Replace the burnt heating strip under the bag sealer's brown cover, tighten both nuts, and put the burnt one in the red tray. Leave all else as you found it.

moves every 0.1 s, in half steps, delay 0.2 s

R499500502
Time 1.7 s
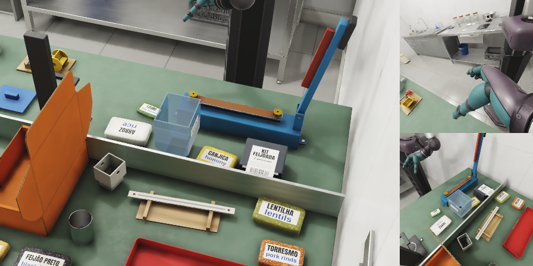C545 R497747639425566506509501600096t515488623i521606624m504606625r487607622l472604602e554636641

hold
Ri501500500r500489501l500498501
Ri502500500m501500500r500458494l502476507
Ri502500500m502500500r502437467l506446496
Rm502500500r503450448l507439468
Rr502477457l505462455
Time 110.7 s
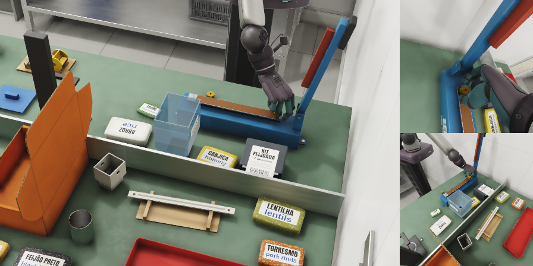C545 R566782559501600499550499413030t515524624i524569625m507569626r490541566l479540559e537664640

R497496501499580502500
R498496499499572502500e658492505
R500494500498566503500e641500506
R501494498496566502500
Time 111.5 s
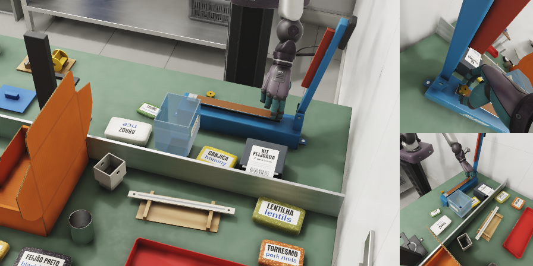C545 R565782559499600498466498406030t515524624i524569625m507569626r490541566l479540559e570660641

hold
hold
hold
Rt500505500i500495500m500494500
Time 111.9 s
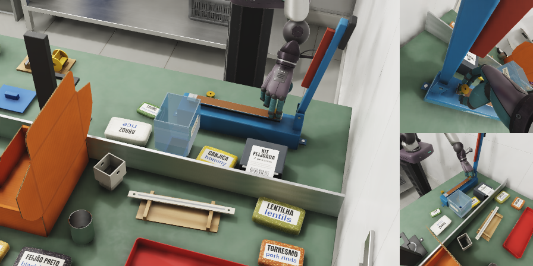C545 R566782560499600498458498409030t515524624i524569625m507569626r490541566l479540559e571660640

hold
Rt500505500i500495500m500494500
Rt500502500i500499500m500499499
Rt501505499i499497499m499496498
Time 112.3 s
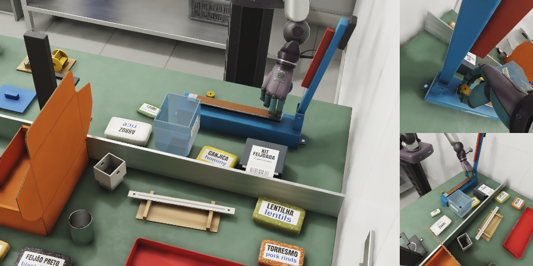C545 R565782560499600498458498409022t515528625i524565626m507565626r490541566l479540559e571660640

Rt501511497i499495498m499494497r500500497l500500498
R499500502500496500500t501515496i499492498m499492497
R499498502500480500500t501514496m500492497r500500497l500500497
R497498501500458500500m500492497r500500497
R498498503500444500500r500500497l501500498
R498500503500438500500r500500497l501501498e425496497
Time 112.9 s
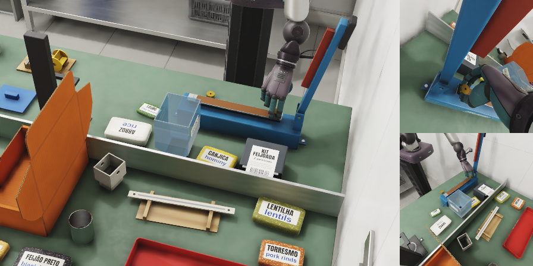C545 R566782560499600499462498407019t515529624i524564625m506564625r490541563l479540557e570660641

R499500504500438500500
R498498503501438498500r500501497l500500498
R498498503498436499500
R499498502498416499500r500501497l500500498
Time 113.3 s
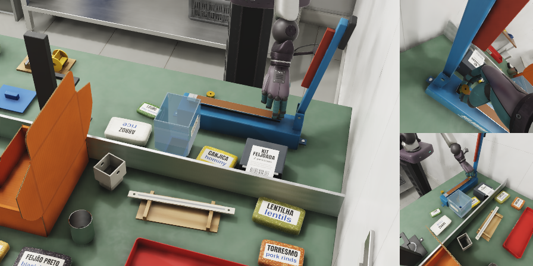C545 R565782560499600499492498400019t516529624i524563625m506563625r490541560l479540554e558660640

R499498502498394499500
R499498502498374499500
R499498502498364499500t500513496m500493498r499501499l500501499e398562480
R498498503498360499500
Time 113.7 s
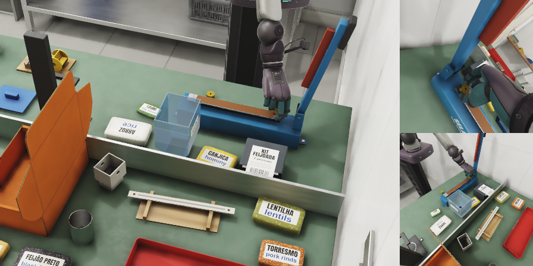C545 R566782560500600499536499407019t516529624i524563625m506563625r490542557l479540552e537664640

R498498503500358500500
R498498503501358498500
R498498503501358498500
R498498503501358498500
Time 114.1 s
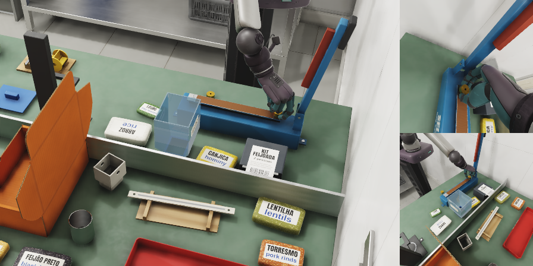C545 R566782559501600499589499454019t515528624i524563625m506562625r490542556l478541551e528675634

R498498503502358501500t499515496m500495498
R498498503502360501500
R499498504502362501500
R499498504502376501500
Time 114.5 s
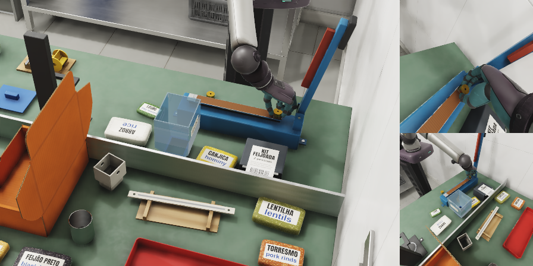C545 R566782559502600499597498526019t515529624i524563625m506563626r490542556l478541551e531690624

R499498504502396501500
R499498504502430501500
R499498504502460501500
hold
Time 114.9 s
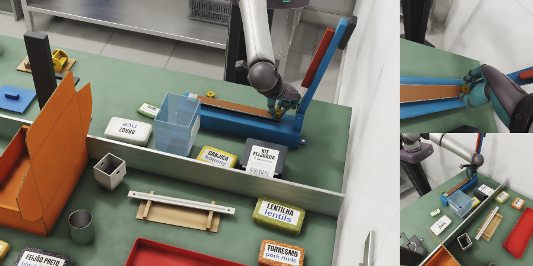C545 R565782559501600500562499578019t514529624i524563625m506564626r490542556l478541551e542702617

hold
hold
hold
R499498504500504500500t501511497i499495498m500495498
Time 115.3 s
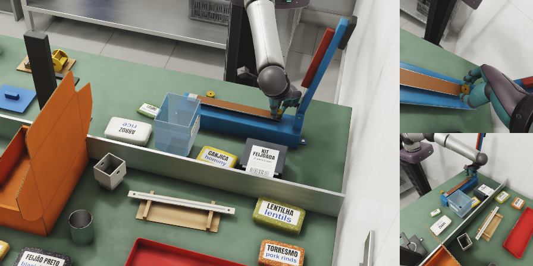C545 R565782559501600501552499585019t514529624i524563625m506564626r490542556l478541551e544703616

R499498504500508500500t500504499i500498499m500498499
R499498504500530500500t500499500i500501500m500501500
R499498504500554500500t500497500i500504500m500504500
R499498502500586500500t500496500i500505500m500505500
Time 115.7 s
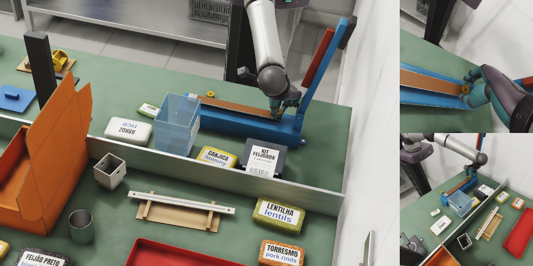C545 R565782560501600501555499583021t514527624i524563625m506564626r490542556l478541551e543703616

R499498502500612500500e431424545
R499498502498628499500t501499500i500503500m500503500r500499501l500499501
R501498503499638497500m500501500r500497503l500499504
R498498503499642497500r500498506l500499503
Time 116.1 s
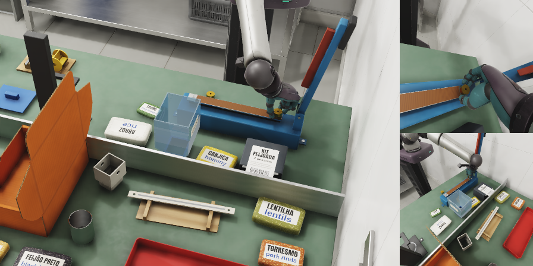C545 R566782559501600501588499547029t514524624i524568625m506569626r490542556l478541551e534693622

R501496503499644497500l501498503
R501498503500642500500r500500503l501498503
R498498503500642500500r500500502l501499503
R498498503500642500500r500500502
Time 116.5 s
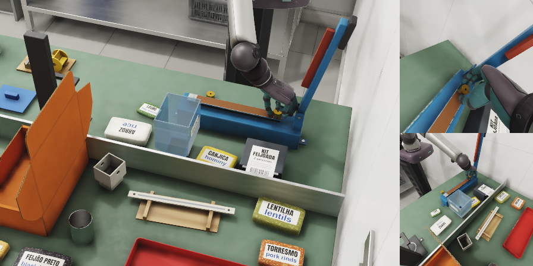C545 R566782559502600500597498476030t514524624i524569625m506569626r490540562l479539556e527678632

R494498501499642502500r500500502
R497500501500642500500r500500502l500500501
R498500503499638502500l500500501
R497498505499618502500r500500502l500500501
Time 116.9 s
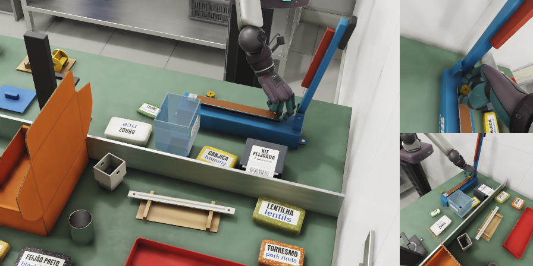C545 R566782559501600499556499417030t514524624i524569625m506569626r490540564l479539558e532666639

R498496503499596502500l500500501e652466503
R497496501499578502500
R499496502499568502500e658492505
R500496500498562503500
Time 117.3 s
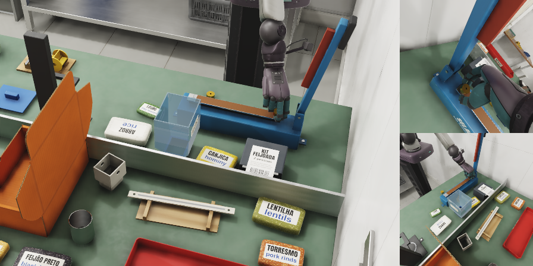C545 R565782560501600499503499400030t514524624i524569625m506569626r490540566l478539559e553660640

R501494498496558502500t501500500
R500494500499556502500
R501498503500548500500
R499500504
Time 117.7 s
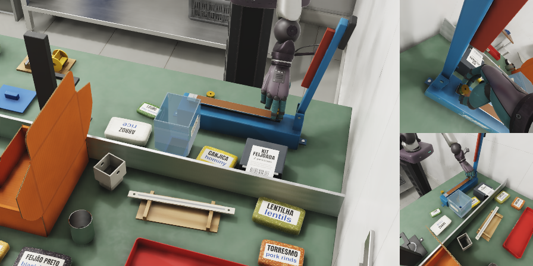C545 R565782559499600498471498404030t515524624i524569625m506569626r490540566l478539559e571660641

hold
R501500503500506500500
hold
hold
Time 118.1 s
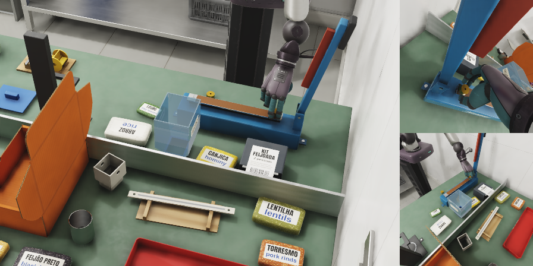C545 R565782560499600498459498409030t515524624i524569625m506569626r490540566l478539559e571660641

hold
Rt500505500i499496500m500495500
hold
Rt500505500i500496500m500494500
Rt500504500i500496500m500497500
